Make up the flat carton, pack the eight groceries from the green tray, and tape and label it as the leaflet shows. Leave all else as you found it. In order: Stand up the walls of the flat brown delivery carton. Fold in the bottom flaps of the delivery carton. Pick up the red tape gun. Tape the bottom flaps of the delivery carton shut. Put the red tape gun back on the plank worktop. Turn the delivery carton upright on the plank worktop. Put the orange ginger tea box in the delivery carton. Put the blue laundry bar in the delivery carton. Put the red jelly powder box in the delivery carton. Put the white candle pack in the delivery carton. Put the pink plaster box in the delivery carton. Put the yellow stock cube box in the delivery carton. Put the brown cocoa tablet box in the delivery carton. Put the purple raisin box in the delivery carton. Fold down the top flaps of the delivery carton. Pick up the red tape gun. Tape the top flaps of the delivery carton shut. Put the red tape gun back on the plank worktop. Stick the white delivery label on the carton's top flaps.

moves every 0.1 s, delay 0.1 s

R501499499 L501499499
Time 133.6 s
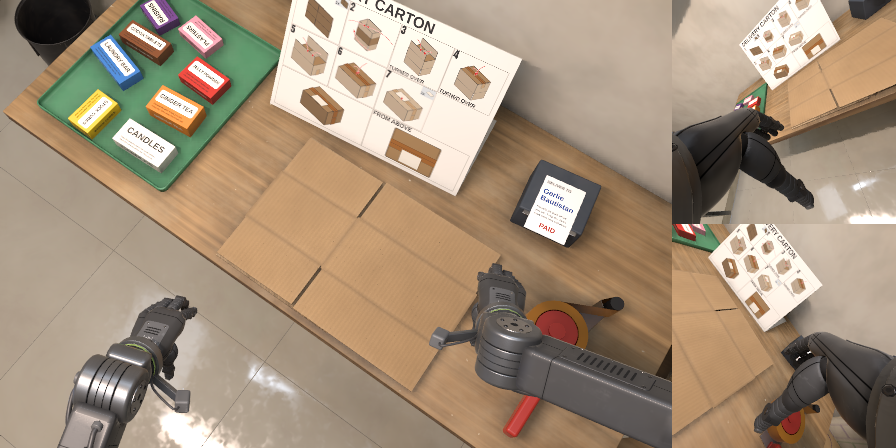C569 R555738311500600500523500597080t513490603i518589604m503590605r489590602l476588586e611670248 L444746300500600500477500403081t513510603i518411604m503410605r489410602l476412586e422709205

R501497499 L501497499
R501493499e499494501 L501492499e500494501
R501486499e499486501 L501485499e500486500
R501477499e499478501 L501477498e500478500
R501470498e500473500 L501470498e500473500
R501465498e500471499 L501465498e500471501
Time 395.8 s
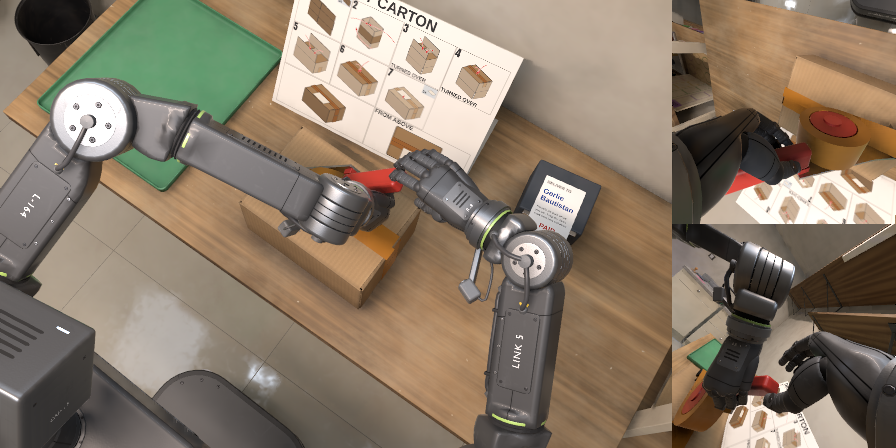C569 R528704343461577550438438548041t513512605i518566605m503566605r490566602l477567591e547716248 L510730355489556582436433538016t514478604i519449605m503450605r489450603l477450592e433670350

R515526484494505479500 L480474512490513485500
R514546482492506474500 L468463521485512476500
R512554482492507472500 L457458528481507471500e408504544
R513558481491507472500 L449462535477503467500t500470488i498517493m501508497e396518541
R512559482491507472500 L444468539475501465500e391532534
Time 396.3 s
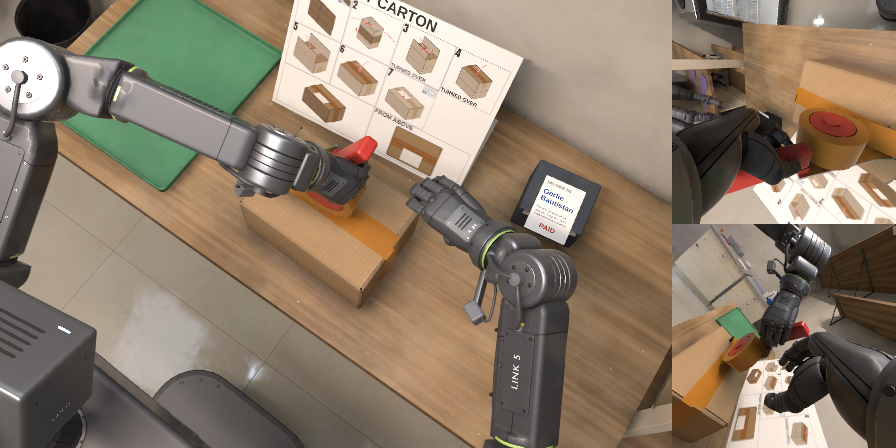C569 R535716337490589545427463557040t513513605i518566605m503566605r490566602l477567591e548713240 L501720361514569571428458555016t514478604i519448606m503449605r489451603l477450592e413669362

R507561487491507473500 L443479541475500466500l500502499e394544524
R497560495493506475500 L446488539477499468500e405549513
R482553508495504482500 L460495529484499477500e434537504
R468544519497502489500 L476499517e463522500
R458537528 Le486511500
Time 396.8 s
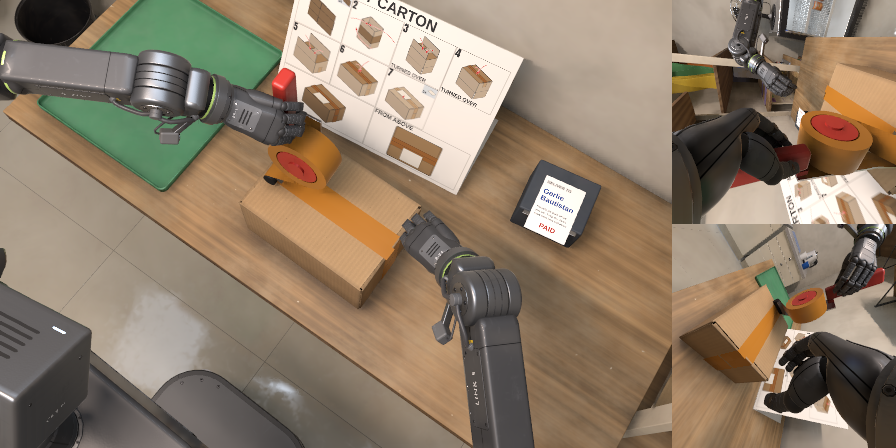C569 R536740335523591535425494566040t513513605i518566605m503566605r490566602l477567591e548715233 L483712374544575550421507561016t512478604i516449605m503449606r489450603l477449592e374682372

R454532533
R454530534
R456530531 L499503501
R467529523
R479527513
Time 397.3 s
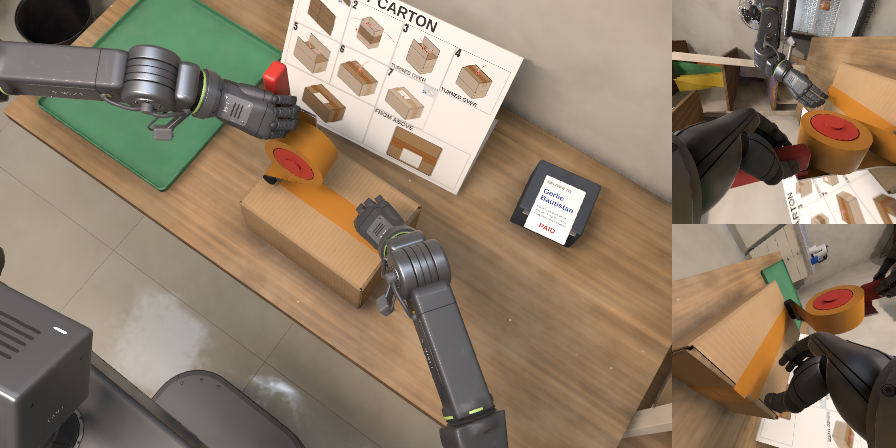C569 R520753347525591533425497566040t513513605i518566605m503566605r490566602l477567591e546721246 L482712375546574549421510560016t512477604i516449605m503449606r489450603l476449592e370685371

R490525506
R496522501 L499503500
R499515500 L496503503498500499500
L492504507497500498500
L489504510
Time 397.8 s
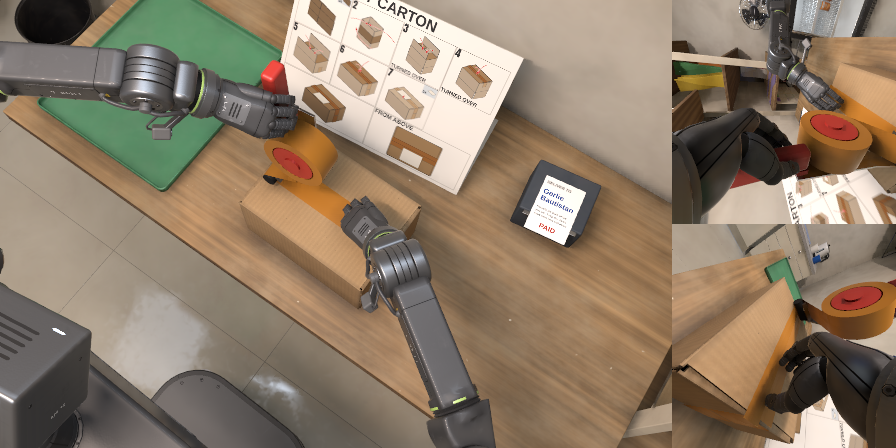C569 R516761350525590534425496566040t511513604i517566605m503566605r490566602l477567591e544726250 L481712376546574548421510560016t512477604i516449606m503449606r489450603l476449592e370685371

Rt502501500 L488504513497500498500
R501507501499500500500t503501500 L487505513497500498500
L486505515496500497500
Rt504501500i502500501 L481506518494500493500
L475506522491500489500
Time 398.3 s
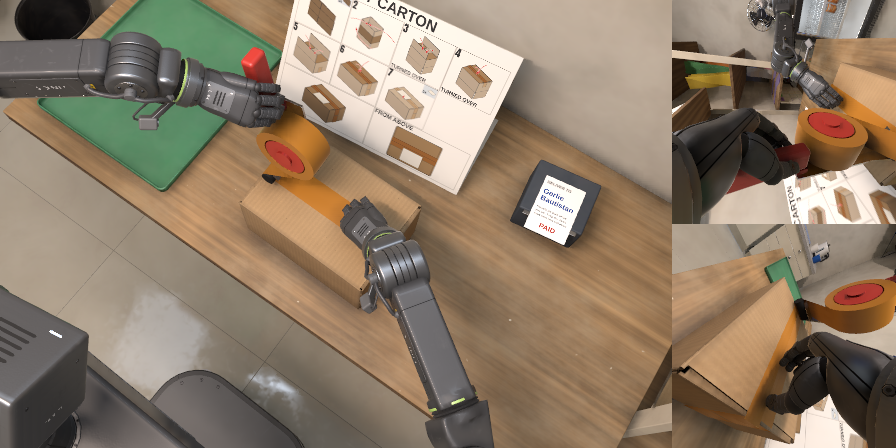C569 R516761350526590534425496567041t511512604i516565605m503566605r490566602l477567591e544726250 L476712380549574545422516560016t512477604i516449605m503449606r489450603l476451592e365688371

Rt504502500 L470506525489500486500
R500507500t504502501i502501501 L467506526488500485500
Rt505503501i503501501 L467508527487500484500
Ri503502501 L466509527486500483500
L466510527486500483500
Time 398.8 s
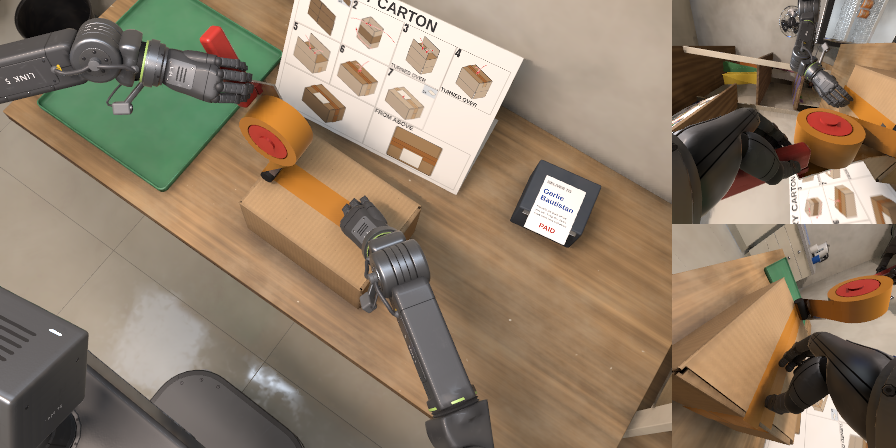C569 R516761350525590535425496566041t511511605i517564605m503566605r490566602l477567591e544726250 L465713389563569534427539556016t514478604i516449606m503450606r489451603l477452591e353699367

Rt505504500 L465511527487499482500
Ri502503500 L466513526487499482500
Rt505504499 L466517526487499482500
L467519525487500482500
L468521524487500482500t500470488i500515494r501507497
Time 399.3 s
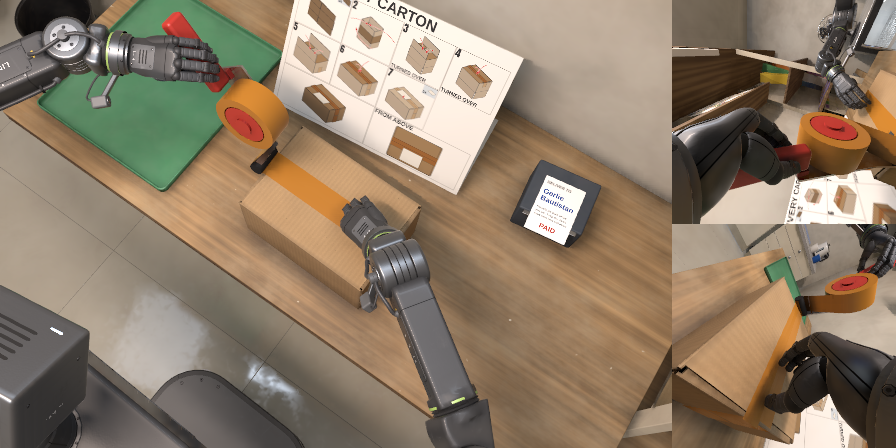C569 R516761350526590534426496567041t512512605i518565605m503566605r490566602l477567591e544726250 L452719399578558522439565546016t513478604i516449605m503450606r489451603l477451592e343708362

Rt506505500i503503501 L471523522487499482500
L474525520487499482500
Ri503504501 L477528518487499482500
Rt506506500 L479528515488500483500
L486521511491500488500
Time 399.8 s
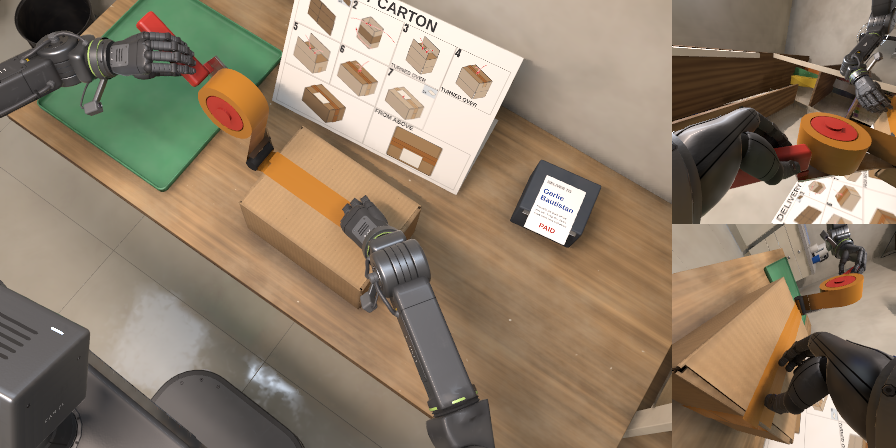C569 R516761350525590535425496566041t512512604i518565605m503566605r490566602l477567591e544726250 L441728407590541514457584533016t513478604i516449605m503450606r489451603l477450592e341715360

Ri502504501 L492512505495500493500
hold
Rt506506500
Ri502505501
L501499499499500499500
hold
L500499500499500498500
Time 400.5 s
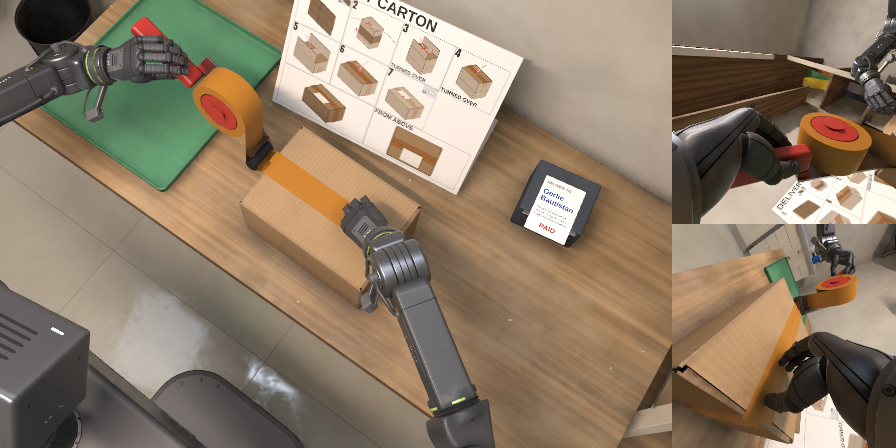C569 R516761350526590535425496566039t512513605i518565606m503566605r490566602l477567591e544726250 L438732409593535512463589528016t513478604i516449605m503450606r489451603l477450592e343719360

Ri502505500
hold
Rt507505499
L499503497502502496500
Ri502505501 L497512492506505490500
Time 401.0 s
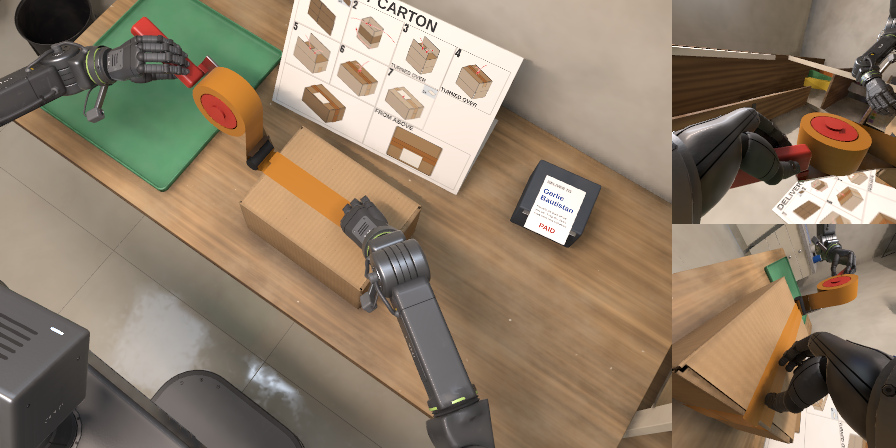C569 R516761350526590534425496567039t512513604i518565605m503566605r490566602l477567591e544726250 L438732409593534512464589527016t513478604i516449605m503450606r489451603l477450592e343719360

L497515490508506487500
L501511490
Rt506504500 L505503491e505504502
L508497491
L510494491
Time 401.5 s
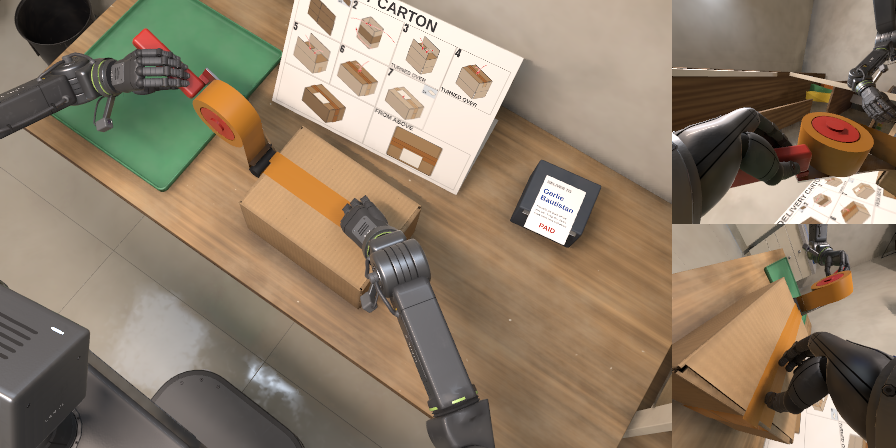C569 R516761350526590534425496566039t513514604i518565605m503566605r490566602l477567591e544726250 L439736406597523509476590536017t512479604i516450605m503450606r489451603l477450592e345724360

Ri502506501 L513492490t501469488i501512495m500506497l499503499
L513493491
Rt506504501 L510495492t505467488i501507497m500504498l499503499
L507501495t507465488i500504499m500503499l500504499
Rt506503500i502507500 L504507497t509465487i500502499m500502499
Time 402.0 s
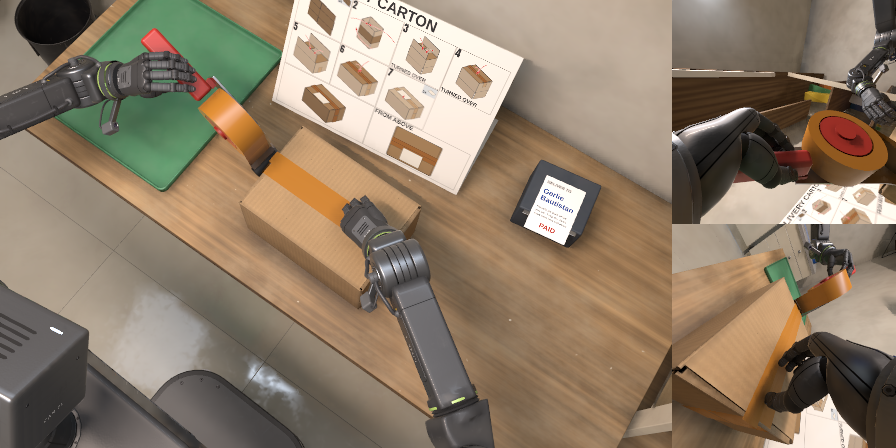C569 R516761350526590534425496566038t513514605i518565606m503566605r490566602l477567591e544726250 L442734403597524509475590537017t507483604i518455603m503452605r489450603l476448592e345722360

Ri502507500 L503512498t510464487
Ri502508500 L503514498
L503514498t511464487l499504499
Rt505502500 L502515498i499502500
L506508496500501500500t512464487
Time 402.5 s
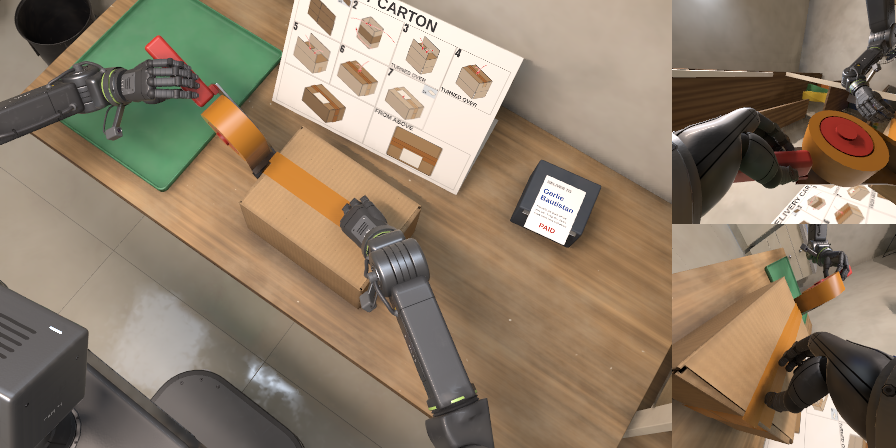C569 R516761350526590534425496567039t513514604i518565605m503566605r490566602l477567591e544726250 L442739403597524509474589537018t508483605i518455603m503452605r489451603l476447592e346724360

L513495491504501505500
L520483485508501510500i500503499
L524476481510501513500t512464487m500501500
Ri502509501 L526475480511500515500
L527475479511500515500t512463486
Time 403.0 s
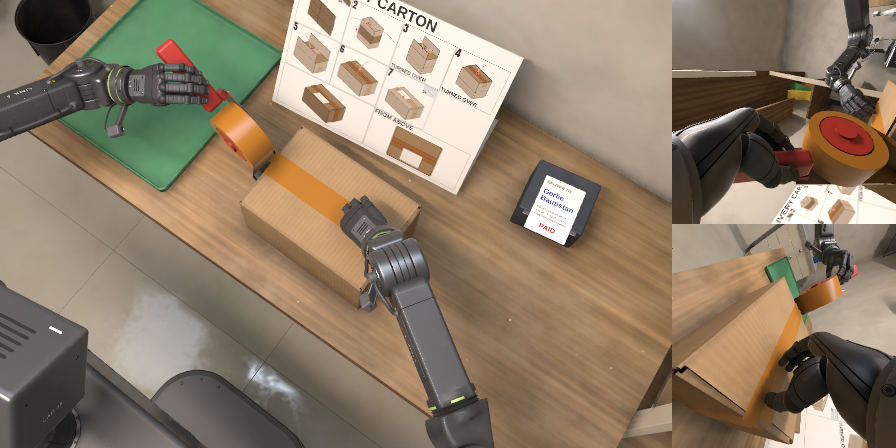C569 R516761350526590534425496567039t513514604i518565605m503566605r490566602l477567591e544726250 L448736399593536512463581546018t509484605i518455604m503452605r489451603l476448592e345721361

Rt505501501 L516482488508500511500t512463486
L493492504502501503500t513463486
L472500520497501496500
Ri502509500 L458502531494501492500i499506498l498503500
R500508500t505499500 L463491527t505468487i499512495m501504498r501506497
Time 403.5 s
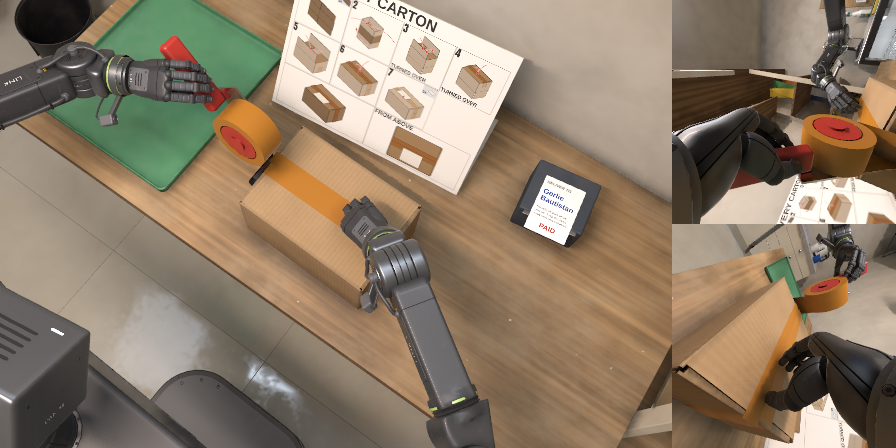C569 R516760350526590534425496567038t513515605i518566606m503566605r490566602l477567591e544726250 L447732399588545516454572553017t518478604i518448606m503450606r489452602l476450591e343716361

L479471516499500498500t499473489i498519493m501507497r501506497l500502500
Rt505499500i502506500 L496452503502500502500t496475489i499521491m501508496l502503500
Ri502506500 L507441495504500505500t495474489i499521492
Rt505499500 L509448493503500504500
Ri502505500 L506465495t495472489i499518493m500506497l501502500
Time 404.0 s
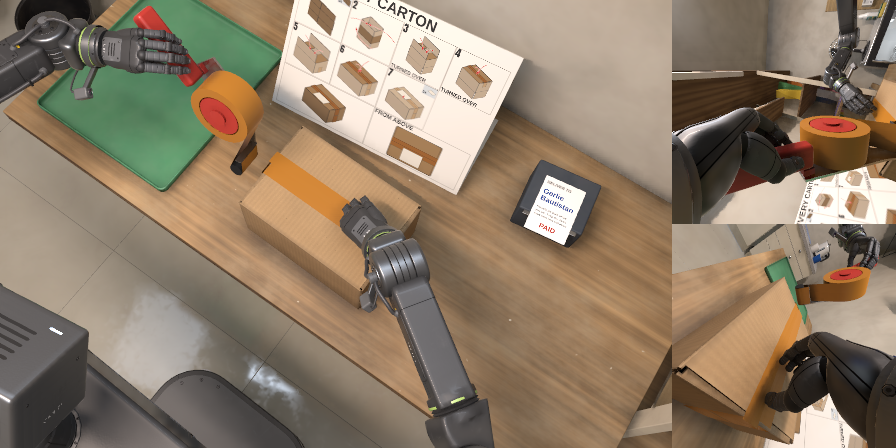C569 R516761350526590534425496567040t513514604i518568605m503566605r490566602l477567591e544726250 L441719404588546515454571553016t520477604i518447606m503450606r490453602l476453591e341712360

Ri502504500 L503482497
hold
Ri502503500 L501497499500500499500t495471488i498516494l502502499
Rt505498501
Lt495470488r501505498l503503499
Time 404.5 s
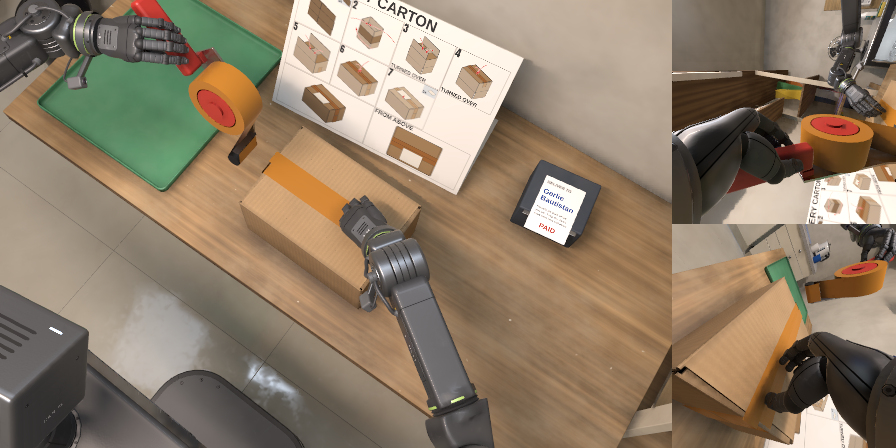C569 R516761350526590534425496567040t513513604i518568605m503566605r490566602l477567591e544726250 L442712403587547516453570554016t517478604i518448606m503450606r490453602l477453592e341710360

Ri502502501
Lt495470488l503502499
L502499499
Ri501502501 L503500499
hold
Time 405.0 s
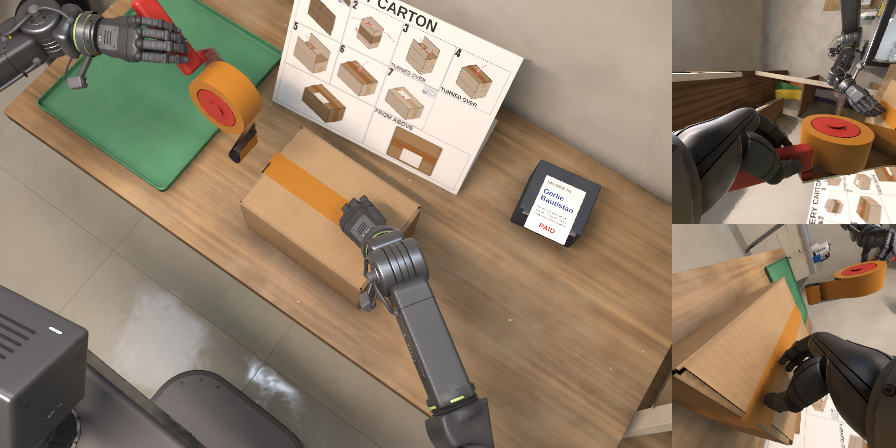C569 R516761350526590534425496567040t513513605i518567605m503566605r490566602l477567591e544726250 L443712403587546516453570554017t516478605i517449606m502450606r490452602l477452592e341710360

Ri501502500 Lt495470488i500514495m501505498l503501499
Ri501502500
Ri501501500
Rt505499500 Li499513495r500506497l502501499
R502507499 L502498499500500500500
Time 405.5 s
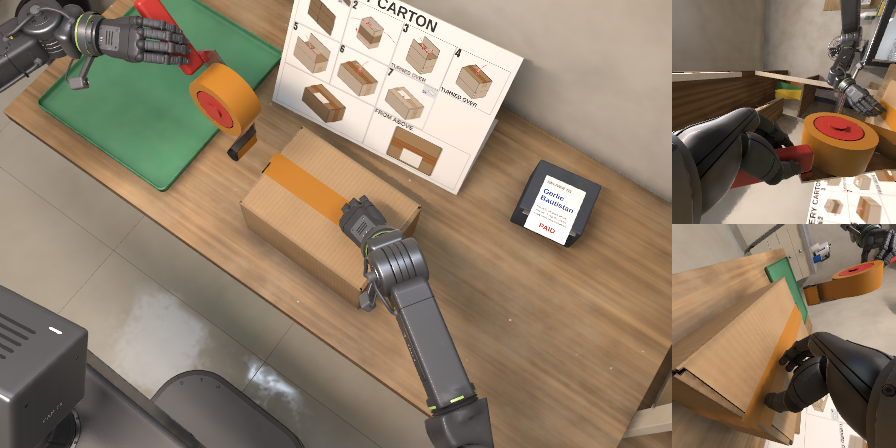C569 R516761350526590534425496567041t513513605i518567605m503566605r490566602l477567591e544726250 L443713403587546516453570554017t514479605i518450606m503450606r490451603l478450592e341710360

R507495494 L509498493503502504500
R515477487i501500500 L520498485507505510500i499512495r501506497l501501499
R526464478t504498500 L529497477511507515500
R535456470t499500500i500499500m500499500r500499500l500499500 L534495472513508518500
R540458465t496502500i499499500 L536494471515508519500e527485518
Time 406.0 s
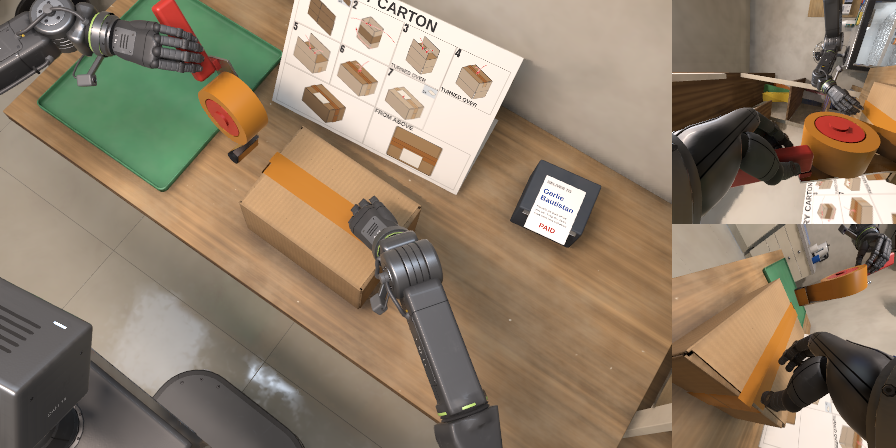C569 R521754346526591533425497567041t517512605i519567605m503566605r490566602l477567591e545724247 L449713399582555516449559562017t513479605i518450605m503450606r489450602l478448591e344709362

R543460465500499501500t497509499i499496500m500498500 L539495471516508520500i499511496r501506497l500501500
R539456470502498505500t497501500i499499500m500499500 L543496471517508522500
R533450477503497512500i500499500 L546497469518508524500
R518443488506495520500 L548496467520506526500
R504440500508493527500 L550496464522504526500
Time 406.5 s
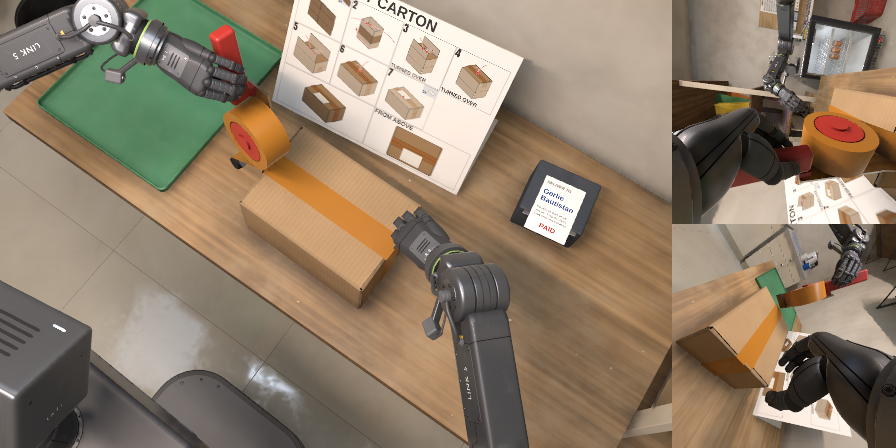C569 R535737335519591536425490565037t513515605i518565605m503564605r490565602l477567591e547716234 L465713388565573522444527578017t512479605i517450606m503450606r489450602l478448591e357702369

R492438509510491532500 L553498460524502526500
R486438514511490535500 L556500457526499525500
R484439517511490536500 L559504453527497522500t499469487i500513495r501505498l500502499e579449496
R483440517511491536500 L562509450527495518500
R486453513508493528500 L563516447525495515500
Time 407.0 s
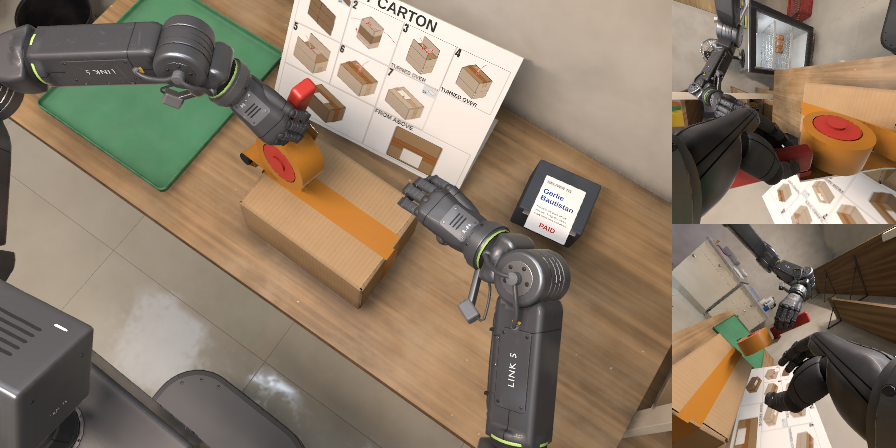C569 R531713340474584547431450552038t513514605i518565605m503564605r490565602l477567591e547715240 L487714373537580547443479580017t513478605i518449606m503449606r489450602l477449591e383686374

R491470508 L563522445523494511500
R495486503503498508500 L553527452519496510500t498470488m501507497l500501500
L538531464516498510500
L522529477511500510500
L511523487507500508500
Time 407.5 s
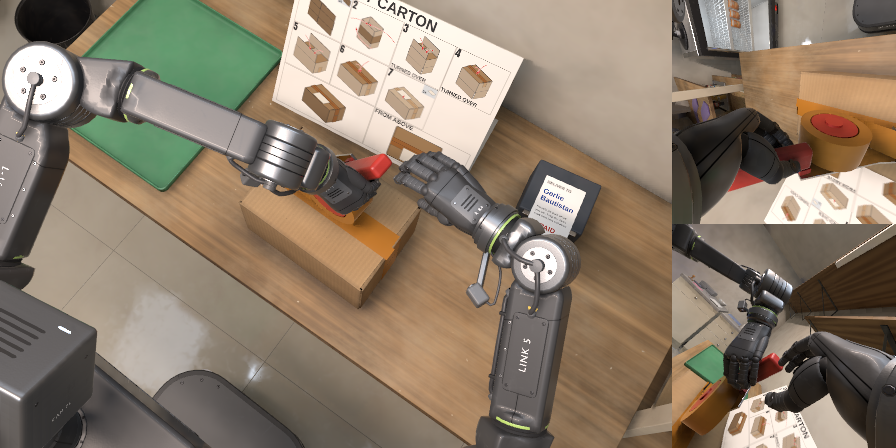C569 R529703342456574551440434545038t513514605i518565605m503564605r490565602l477567591e547717247 L508724355521568570445449566016t514477605i519448606m503449606r490450602l477449591e415674364

L504515494
L501508497502500502500
hold
hold
hold
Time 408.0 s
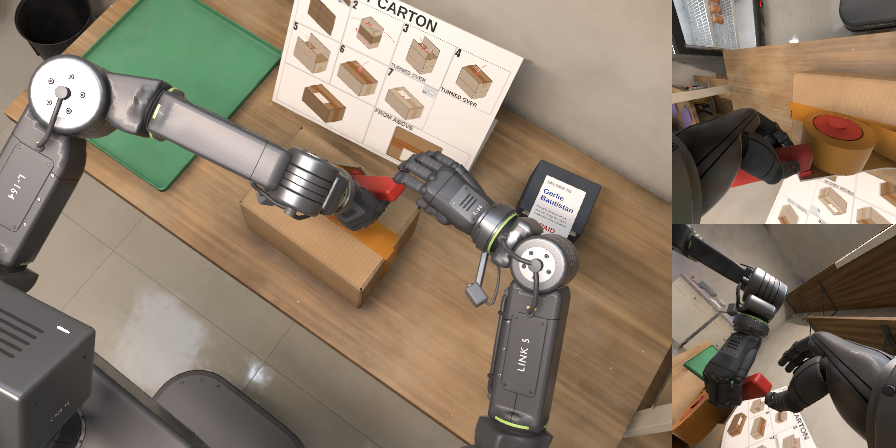C569 R528703342456574551440434545038t513514605i518565605m503564605r490565602l477567591e546717247 L510729353517565574448442563017t513478605i519448606m504449606r489449602l477448591e423675360

R498500500
hold
hold
R497500500
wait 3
R496506504500502500500
R493512507500503500500
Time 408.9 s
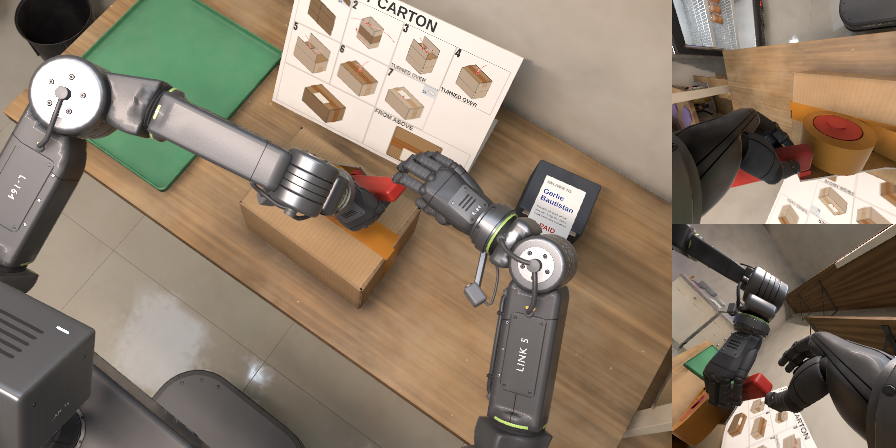C569 R528703343456574551440434545038t513514605i518565605m503564605r490565602l477567591e546717247 L510729353517565574448442563017t513478605i519449606m504449606r489449602l477448591e423675360

R490516509499503500500
R489516508 L498500500500500500500t498477492i498511496m500506497r500503499l501502500
R488515508500501500500 Lt499492498i499504499m500502499r500501500l500501500
R489513507 Lt500501500i500499500m500499500r500499500l500499500
R491509505 Lt500501500m500498500l500498500
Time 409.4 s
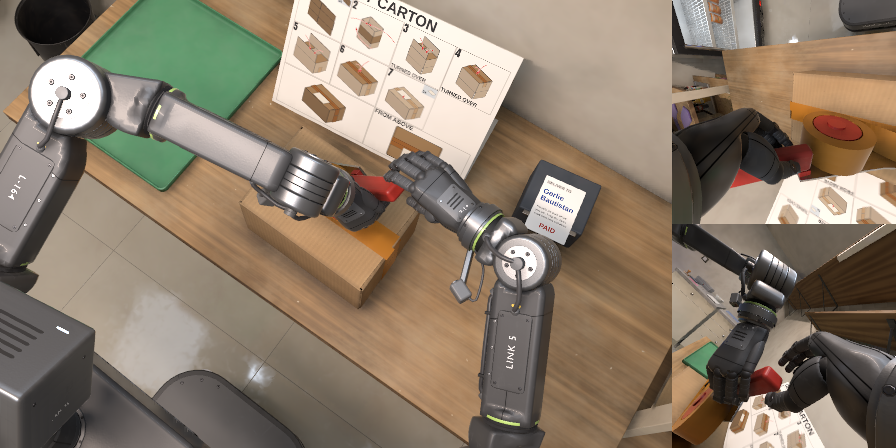C569 R525709346457574552442434547038t513514605i518565605m503564605r490565602l477567591e546720247 L510729353517565574448442563017t513478605i518448606m503449606r489449602l477448591e423675360

Lt500501500i501498500m500498500r500498500l500497500
Lt500501500i501498500m500497500r500497500l500497500
R498500500 Lt499504500i500494500m500493500r500494500l500495500
Lt499509499i500489499m500489499r500490500l499491501
Li499488499m500488499r500488500l500487500
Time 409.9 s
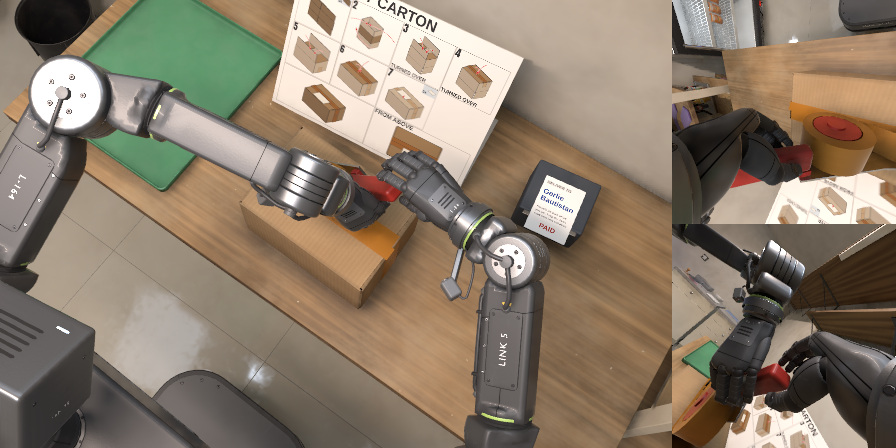C569 R523711347457574552442434547038t513514605i518565605m503564605r490565602l477567591e546721248 L510729353517565574448442563024t514481605i519445606m503445606r489445602l477444591e423675360

Lt500505500l500491500
L497499497t500501500i499496500m500496500l500494500
L487499485r500498500
L475499472
L462499465
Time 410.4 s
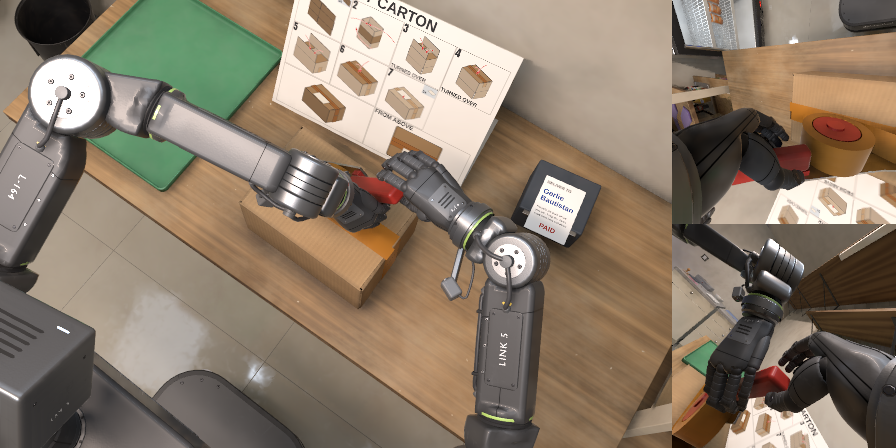C569 R523711347457574552442434547038t513514605i518565605m503564605r490565602l477567591e546721248 L509729352517565574448442563043t513489604i518433605m503433605r489434602l477431592e423674360

L452499469e475485505
L444499487e462488511
L438500507e448493517
L435500522499500501500e437500520
L433500529e430505518
